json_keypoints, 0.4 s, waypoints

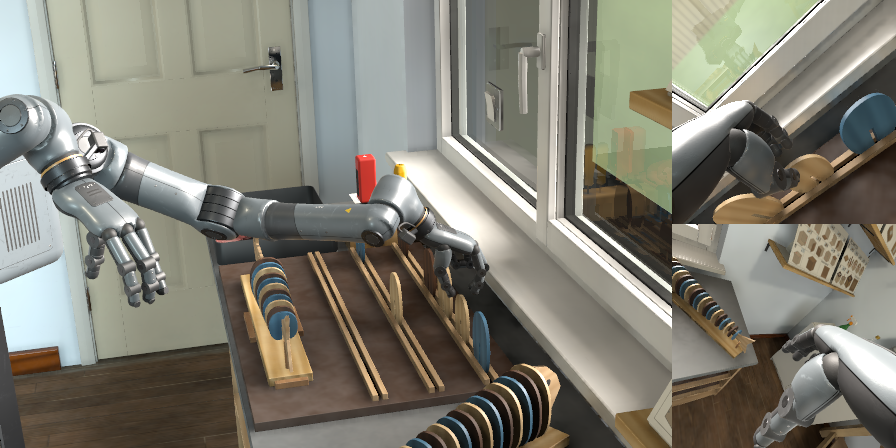R 606 -135 1208, 0 0 -100, 100 0 0, 96, tips 17 -13 122, 29 106 123, 6 107 125, -18 107 121. L 667 603 930, 6 8 -99, -70 -70 -10, 26, tips 17 -25 123, 25 -68 125, 6 -68 124, -13 -40 66. Base. Camera 1608 -945 1727, -58 73 -34, 79 61 -5
{"right": {"points": [605.7, -134.8, 1328.1, 547.7, -134.8, 1208.1, 663.7, -134.8, 1208.0], "thumb": [16.8, -12.7, 121.9], "index": [29.1, 106.0, 123.5], "middle": [5.6, 107.0, 124.6], "ring": [-18.0, 106.8, 121.1]}, "left": {"points": [659.4, 593.1, 1049.8, 650.9, 586.7, 928.0, 683.4, 619.3, 932.8], "thumb": [16.7, -25.3, 123.4], "index": [25.4, -68.0, 124.7], "middle": [5.6, -68.2, 124.4], "ring": [-13.1, -40.4, 66.4]}, "base": [0.0, 0.0, 0.000]}

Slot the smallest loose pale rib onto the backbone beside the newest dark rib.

{"right": {"points": [604.9, -134.5, 1328.6, 546.8, -134.5, 1208.7, 662.8, -134.4, 1208.6]}, "left": {"points": [658.6, 592.9, 1043.5, 651.6, 588.2, 921.9, 682.1, 618.6, 926.7], "thumb": [16.7, -28.3, 123.4], "index": [25.4, -65.0, 124.7], "middle": [5.6, -66.2, 124.3], "ring": [-13.2, -40.4, 66.4]}, "base": [0.1, 0.1, 0.000]}
